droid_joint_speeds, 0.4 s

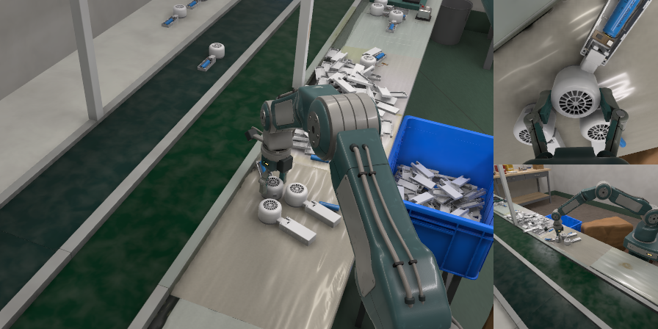R joints 55 60 66 0 54 152, 395 -529 23, 0 -1 -100, -45 -89 1, 51. Base. Camera 102 444 868, 28 -74 -61, -93 -38 4

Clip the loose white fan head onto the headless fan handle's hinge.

[0.00, 0.00, 0.00, 0.00, 0.00, 0.00, 0.07, 0.000, 0.000, 0.000]
